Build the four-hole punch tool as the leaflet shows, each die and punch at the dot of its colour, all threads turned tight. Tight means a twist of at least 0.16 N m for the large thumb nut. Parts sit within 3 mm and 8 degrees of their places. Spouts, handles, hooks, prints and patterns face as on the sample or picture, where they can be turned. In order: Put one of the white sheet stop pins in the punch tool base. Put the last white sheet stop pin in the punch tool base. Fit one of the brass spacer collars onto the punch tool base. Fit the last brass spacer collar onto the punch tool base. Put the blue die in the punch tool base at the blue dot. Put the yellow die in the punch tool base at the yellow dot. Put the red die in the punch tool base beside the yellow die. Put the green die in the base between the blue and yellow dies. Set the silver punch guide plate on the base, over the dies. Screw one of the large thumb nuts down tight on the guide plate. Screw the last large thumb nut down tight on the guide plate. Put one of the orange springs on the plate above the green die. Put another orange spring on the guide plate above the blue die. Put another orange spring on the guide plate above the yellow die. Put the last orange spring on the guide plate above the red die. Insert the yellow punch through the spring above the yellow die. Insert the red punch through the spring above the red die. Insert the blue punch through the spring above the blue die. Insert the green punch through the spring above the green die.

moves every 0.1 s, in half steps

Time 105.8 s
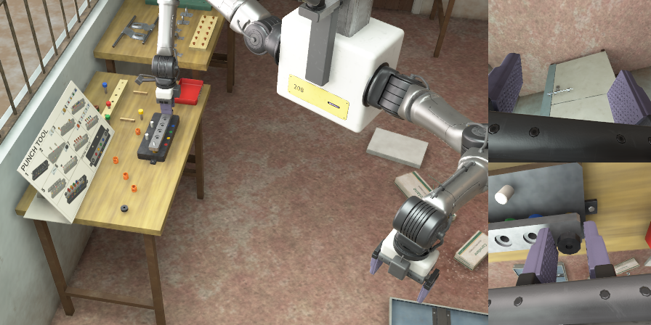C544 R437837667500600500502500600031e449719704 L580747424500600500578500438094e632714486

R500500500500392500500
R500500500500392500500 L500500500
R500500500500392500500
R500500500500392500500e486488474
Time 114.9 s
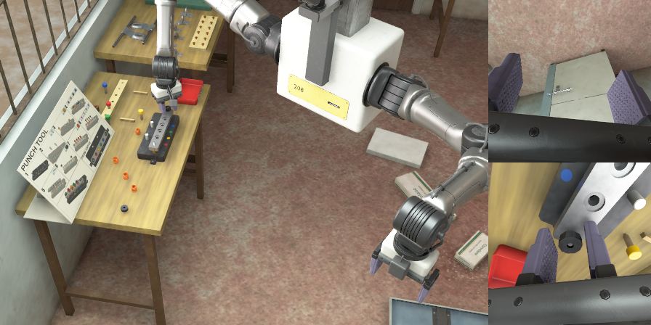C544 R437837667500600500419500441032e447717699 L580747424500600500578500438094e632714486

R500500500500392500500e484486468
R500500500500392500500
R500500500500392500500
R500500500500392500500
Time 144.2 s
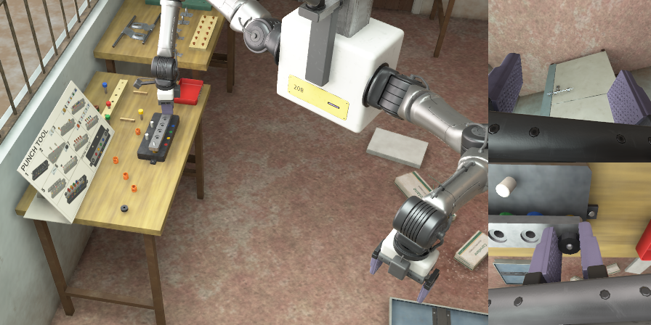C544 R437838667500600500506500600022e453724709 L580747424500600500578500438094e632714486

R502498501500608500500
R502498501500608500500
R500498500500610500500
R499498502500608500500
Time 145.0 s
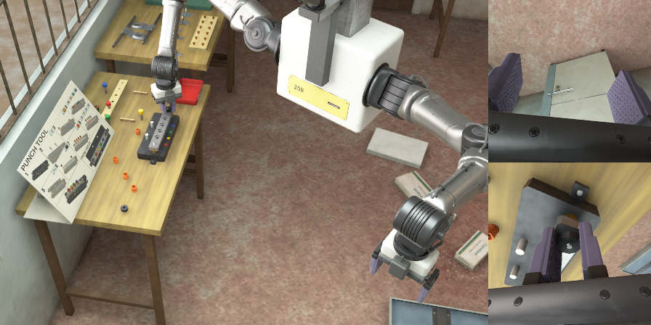C544 R437838667500600500587500550022e454726711 L580747424500600500578500438094e632714486

hold
hold
hold
R500500500500508500500
R500500500500514500500
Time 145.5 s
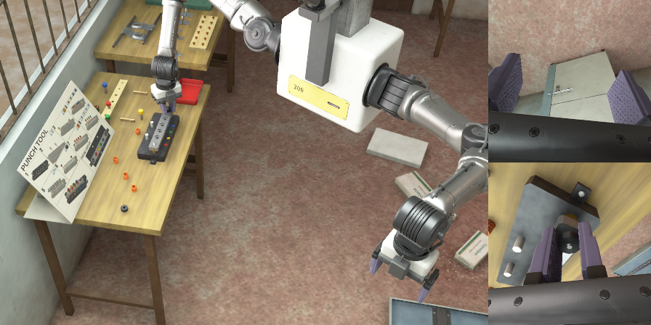C544 R437838667500600500587500549022e454725711 L580747424500600500578500438094e632714486

hold
R500500500
hold
hold
R500500500500504500500
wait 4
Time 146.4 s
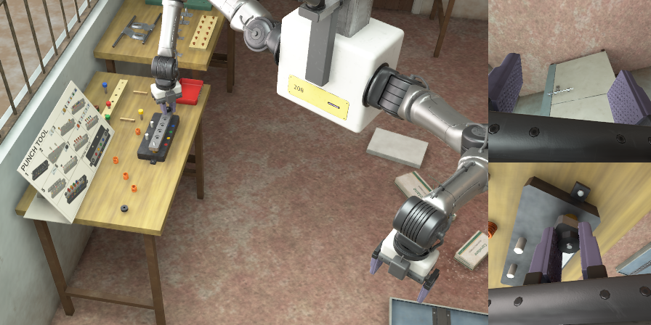C544 R437838667500600500589500546022e454725711 L580747424500600500578500438094e632714486

R500502500
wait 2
R500502500500528500500
R502502501500554500500
R502502501500564500500
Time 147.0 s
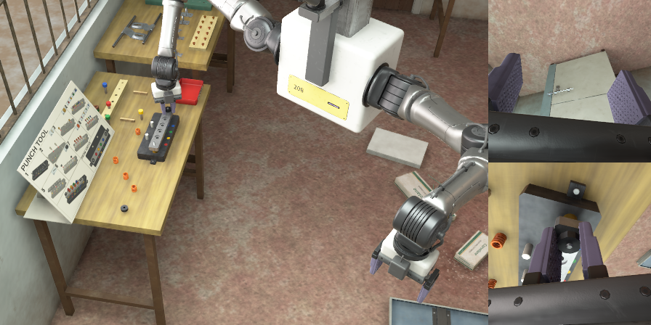C544 R437838667500600500597500524023e455726712 L580747424500600500578500438094e632714486

R501502503500560500510
R502502501500538500509
R502502501
hold
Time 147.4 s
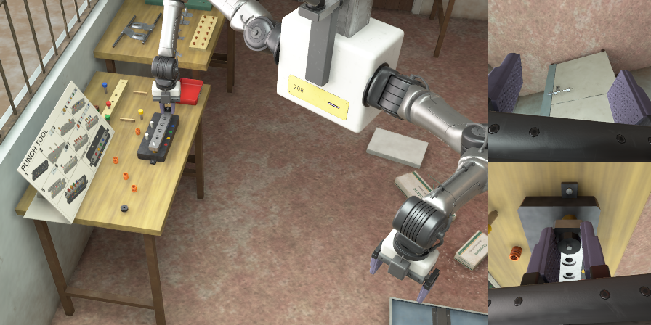C544 R437838667500600500600500501030e455726712 L580747424500600500578500438094e632714486

R500502500
hold
R498500499500496500500
R500500500500478500500
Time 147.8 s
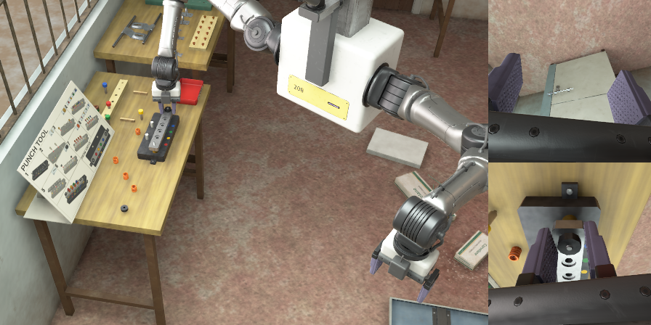C544 R437838667500600500600500505032e455727712 L580747424500600500578500438094e632714486

R500500500500454500500
R500500500500426500500
R500500500500404500500
R500500500500394500500
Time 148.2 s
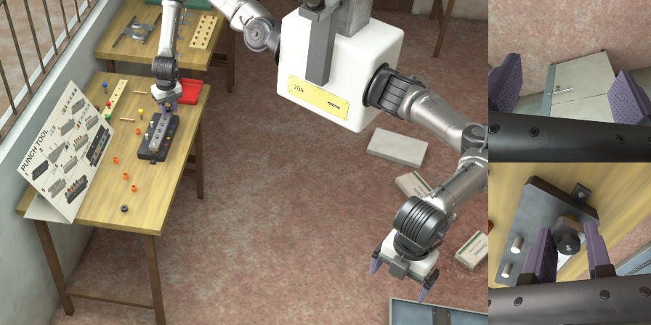C544 R437838667500600500580500560032e454725711 L580747424500600500578500438094e632714486

R500498500500392500500
R500500500500392500500
R500500500500392500500
R500500500500392500500
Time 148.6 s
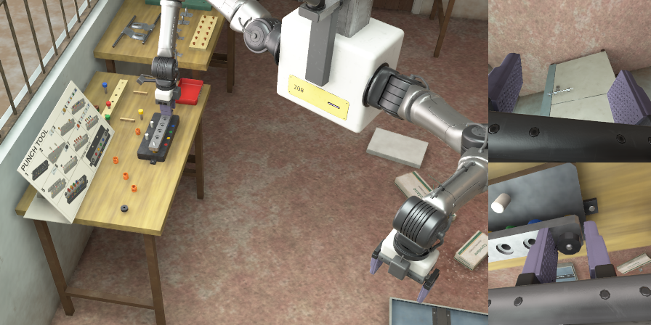C544 R437838667500600500522500598032e452724709 L580747424500600500578500438094e632714486

R500500500500392500500
R500500500499392502500
R500500500499392502500
R500500500500392500500e496496494
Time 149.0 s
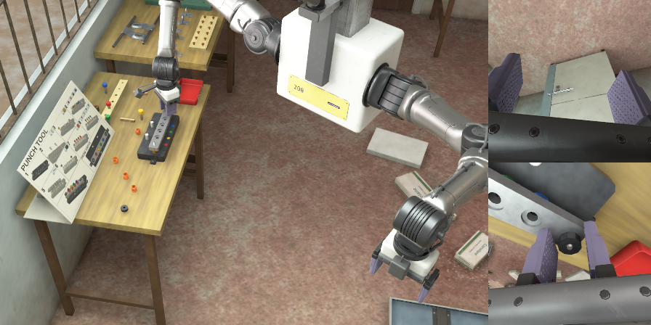C544 R437838667500600500437500577032e451722707 L580747424500600500578500438094e632714486

R500500500500392500500
R500500500500392500500
R500500500500392500500
R500500500500394500500
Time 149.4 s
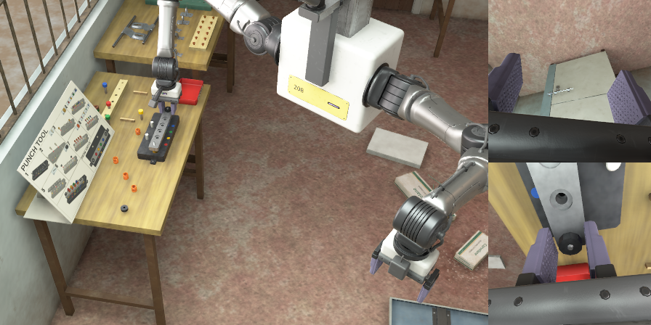C544 R437838667500600500400500508032e450721704 L580747424500600500578500438094e632714486

R500500500500392500500
R500500500500392500500
R500500500500392500500
R500500500500392500500
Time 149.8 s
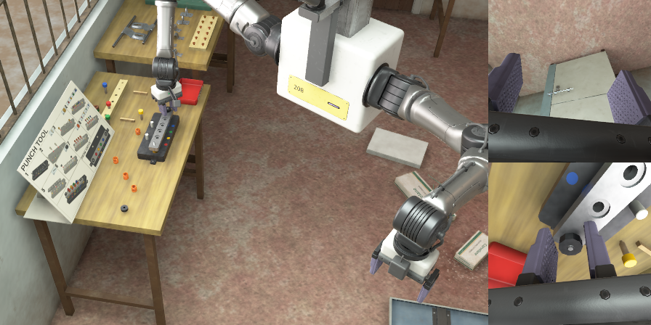C544 R437838667500600500425500433032e447719701 L580747424500600500578500438094e632714486

R500500500500392500500
R500500500500392500500
R500500500500392500500
R500500500500392500500
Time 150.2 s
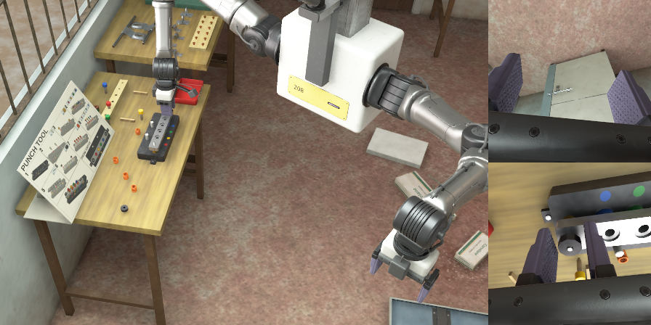C544 R437838667500600500487500401032e445716696 L580747424500600500578500438094e632714486

R500498500500392500500e481484460
R500500500500394500500
R500500500500398500500
R500500500500414500500
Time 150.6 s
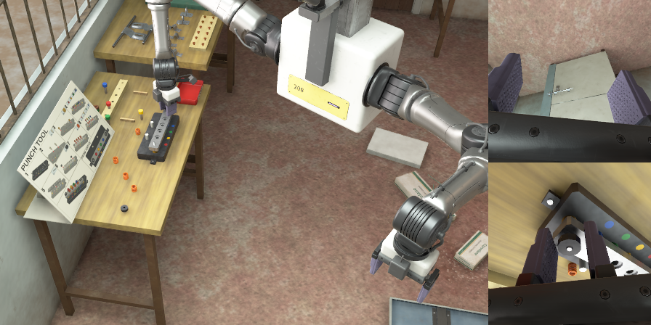C544 R437838667500600500568500427032e441713687 L580747424500600500578500438094e632714486

R500500500500438500500
R500500500500468500500
hold
hold
R500500500500500500468
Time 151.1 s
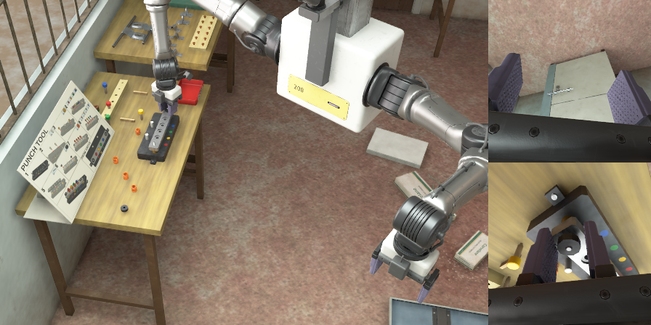C544 R437838667500600500582500443032e439712684 L580747424500600500578500438094e632714486

hold
hold
hold
hold
hold
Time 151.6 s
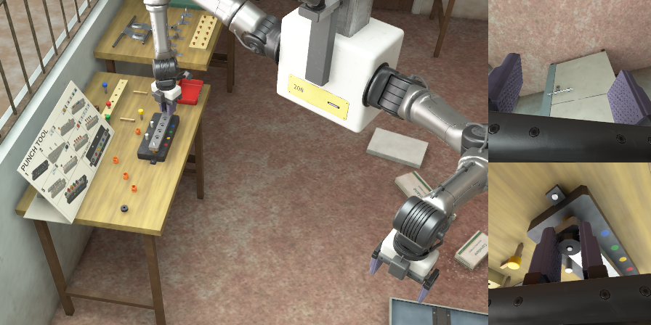C544 R437838667500600500582500443022e439712684 L580747424500600500578500438094e632714486

R501500498500504500500
R500500500500524500500e504500506
R500500500500548500500
R502500501500576500500
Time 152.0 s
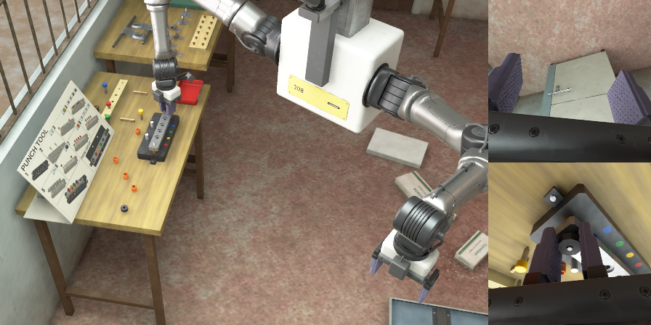C544 R437838667500600500571500429022e440713685 L580747424500600500578500438094e632714486

R500500500500596500500
R500500500500606500500
R500500500500612500500
R500500500500610500500
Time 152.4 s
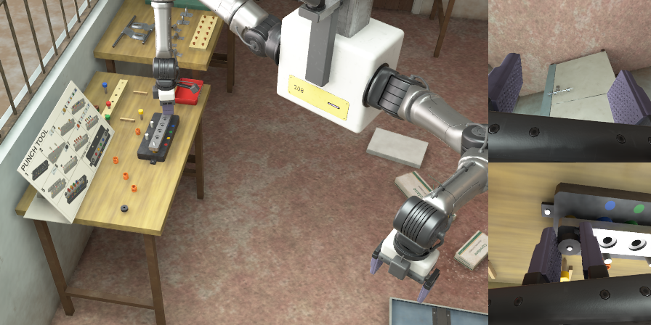C544 R437838667500600500514500401023e444716695 L580747424500600500578500438094e632714486

R500500500500610500500
R500500500500610500500
R500500500500610500500
R499500502499610502500
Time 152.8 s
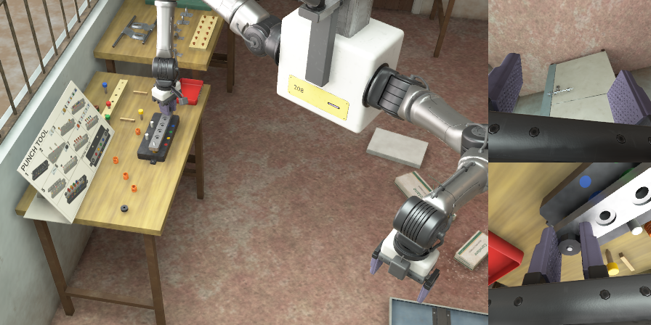C544 R437838667500600500430501428023e447719701 L580747424500600500578500438094e632714486

R499500502499610502500
R502500501500610500500
R502500501500612500500
R502500501500612500500
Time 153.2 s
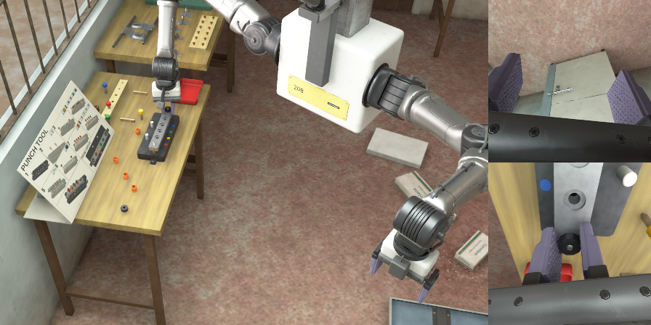C544 R437838667500600500400500501023e450721705 L580747424500600500578500438094e632714486

R502500501498610499500
R502500501498610499500
R502500501500612500500
R501500498500612500500
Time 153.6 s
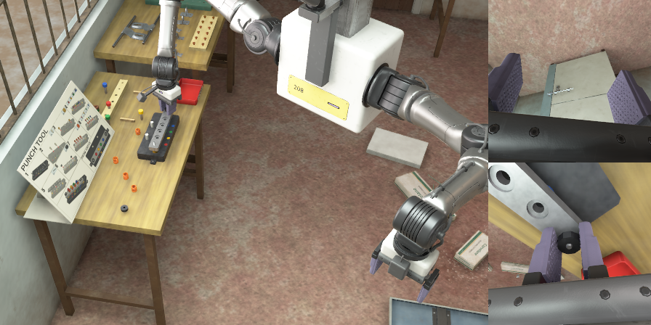C544 R437838667500600500424500565023e452722707 L580747424500600500578500438094e632714486

R499500497500610500500
R500500500500610500500
R500500500500612500500
R500500500498610499500
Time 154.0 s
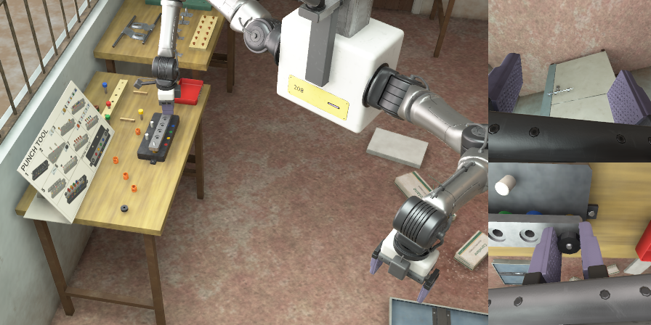C544 R437838667500600500495500600023e453724710 L580747424500600500578500438094e632714486

R500500500500608500500
R500500500500610500500
R499500502500612500500
R499500502500610500500
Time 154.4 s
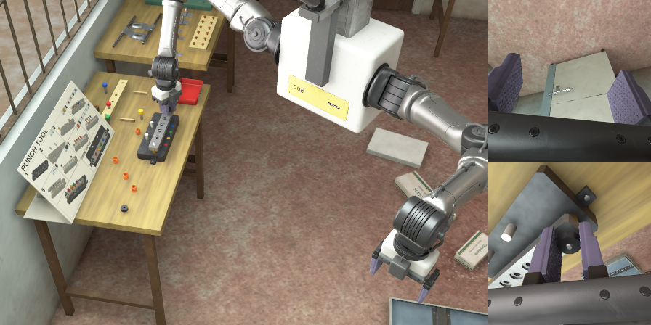C544 R437838667500600500576500565022e454726711 L580747424500600500578500438094e632714486

R499500502500606500500
R502500501498588499500
R502500501498566499500
R502500501501536498500
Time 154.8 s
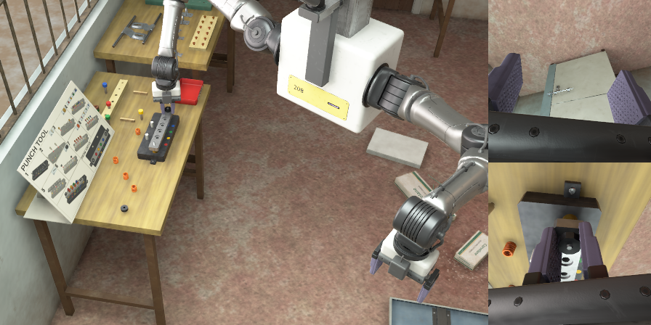C544 R437838667500600499600500507022e455727713 L580747424500600500578500438094e632714486

hold
R502500501500502500500
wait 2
R502500501500500500510
hold
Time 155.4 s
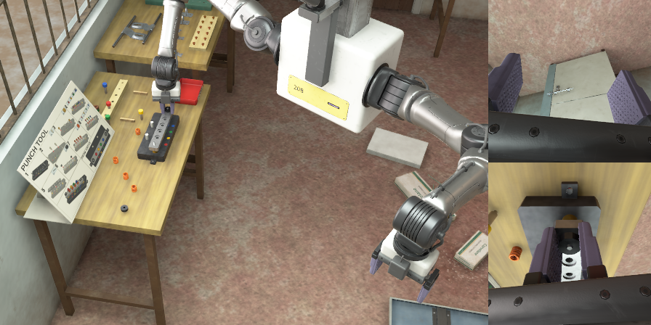C544 R437838667500600500600500502022e455727713 L580747424500600500578500438094e632714486

hold
hold
R500500500
hold
R498500499500496500500
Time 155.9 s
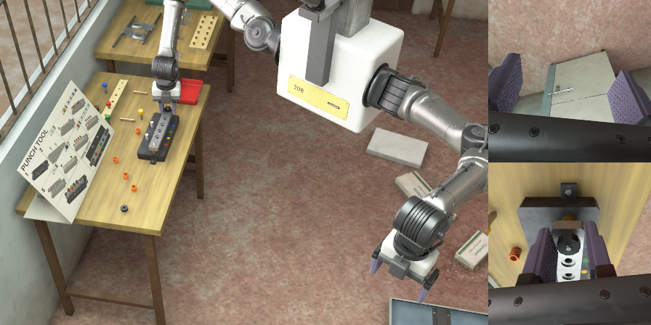C544 R437838667500600500600500502032e456727713 L580747424500600500578500438094e632714486

R500500500500478500500
R500500500500454500500
R500500500500426500500
R500500500500404500500
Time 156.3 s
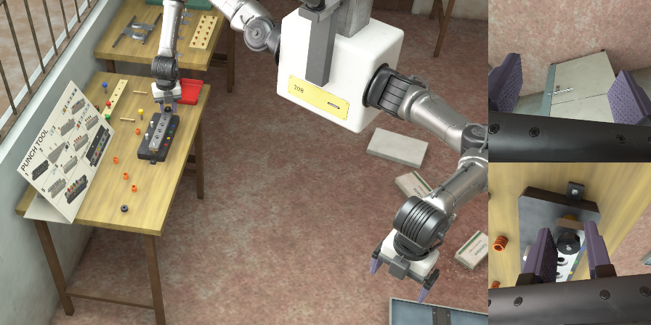C544 R437838667500600500594500534032e455726712 L580747424500600500578500438094e632714486

R500500500500394500500
R500500500500394500500
R500500500500392500500
R500500500500392500500
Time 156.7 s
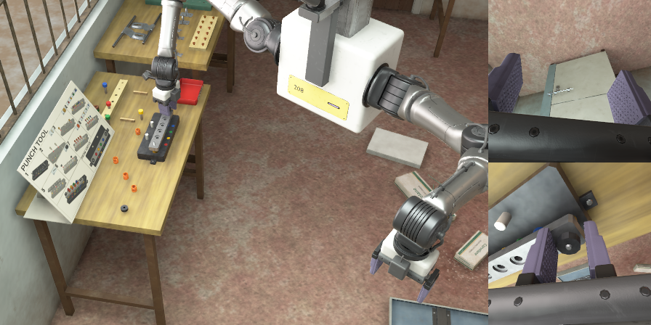C544 R437838667500600500541500591032e453725710 L580747424500600500578500438094e632714486

R500500500499392502500
R500500500499394502500
R500500500500392500500
R500500500500392500500
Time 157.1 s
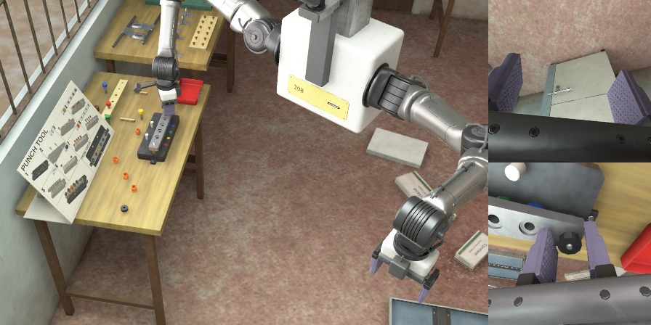C544 R437838667500600500472500596032e452723708 L580747424500600500578500438094e632714486

R500500500500392500500
R500500500500392500500
R500500500500392500500
R500500500500392500500
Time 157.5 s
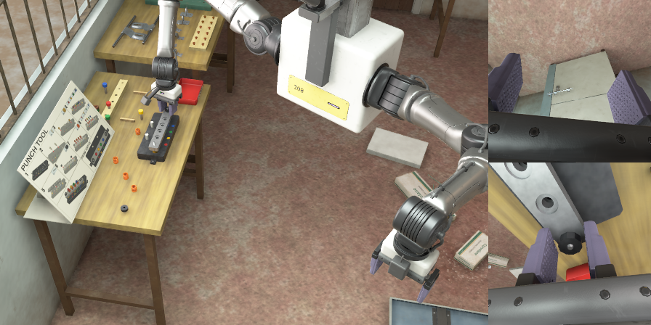C544 R437838667500600500407500537032e450721705 L580747424500600500578500438094e632714486

R500500500500392500500
R500500500500392500500
R500500500500392500500
R500500500500394500500
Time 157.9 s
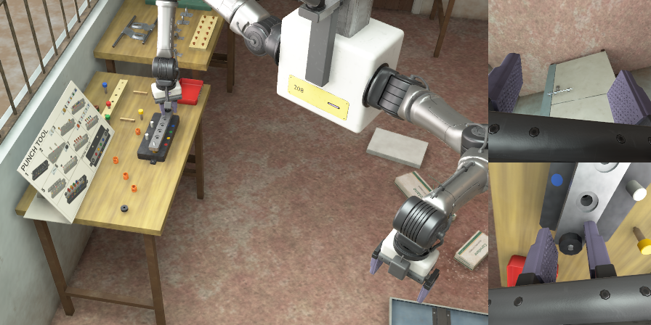C544 R437838667500600500409500458032e448719702 L580747424500600500578500438094e632714486

R500500500500392500500
R500500500500392500500
R500500500500392500500
R500500500500392500500
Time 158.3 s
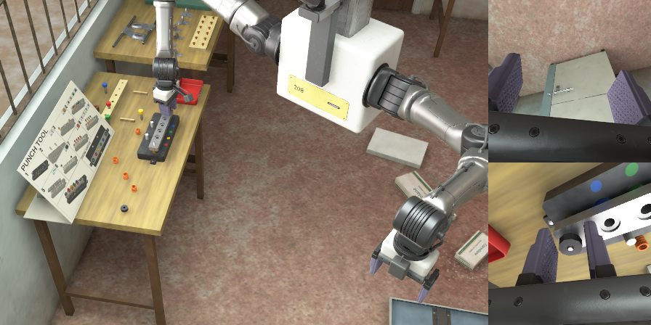C544 R437838667500600500458500409032e445717697 L580747424500600500578500438094e632714486

R500500500500394500500
R500498500500394500500
R500500500500392500500
R500500500500394500500
